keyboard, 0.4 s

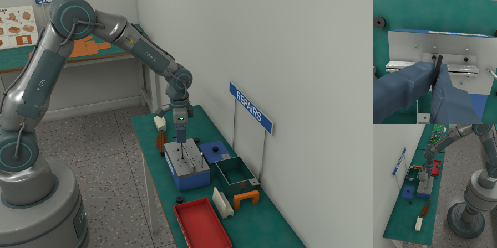R -44 730 1061, 0 100 0, -7 0 100, 3. Base. Camera 898, -2 53 85, 100 3 0

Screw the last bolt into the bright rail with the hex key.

> s2 q51 x2
